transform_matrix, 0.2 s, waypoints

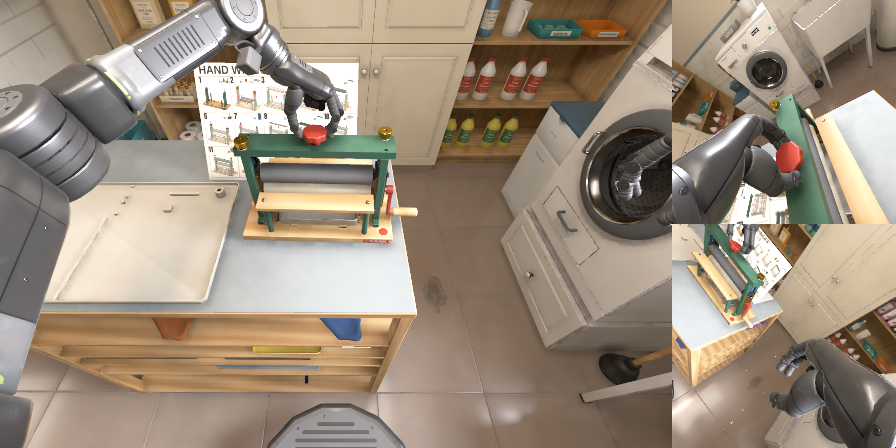R 337 -398 1161, 0 0 -100, 94 34 0, 33, tips 15 23 125, 24 70 126, 6 71 126, -10 40 66, -21 39 60. L 587 40 1099, 0 0 -100, -16 99 0, 42, tips 18 -18 124, 23 -76 126, 6 -74 125, -10 -43 56, -22 -42 51. Base. Head 0 50. Camera 74 -2 1438, 63 0 -77, 0 -100 0
right matrix: -0.343 0.939 -0.003 0.337 0.939 0.343 0.002 -0.398 0.003 -0.002 -1.000 1.161; gripper: 0.033; thumb: 0.015 0.023 0.125; index: 0.024 0.070 0.126; middle: 0.006 0.071 0.126; ring: -0.010 0.040 0.066; little: -0.021 0.039 0.060
left matrix: -0.987 -0.158 0.000 0.587 -0.158 0.987 -0.004 0.040 0.000 -0.004 -1.000 1.099; gripper: 0.042; thumb: 0.018 -0.018 0.124; index: 0.023 -0.076 0.126; middle: 0.006 -0.074 0.125; ring: -0.010 -0.043 0.056; little: -0.022 -0.042 0.051
base: 0.000 0.000 0.000
head: -0.001 0.873

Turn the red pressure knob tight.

right matrix: -0.348 0.937 0.008 0.336 0.938 0.348 -0.005 -0.399 -0.007 0.006 -1.000 1.162; thumb: 0.015 0.022 0.125; middle: 0.007 0.071 0.126; little: -0.022 0.040 0.058
left matrix: -0.988 -0.153 0.005 0.586 -0.153 0.988 0.005 0.041 -0.006 0.004 -1.000 1.099; gripper: 0.028; thumb: 0.018 -0.020 0.124; index: 0.023 -0.074 0.125; middle: 0.006 -0.073 0.125; little: -0.021 -0.040 0.053
head: 0.004 0.863
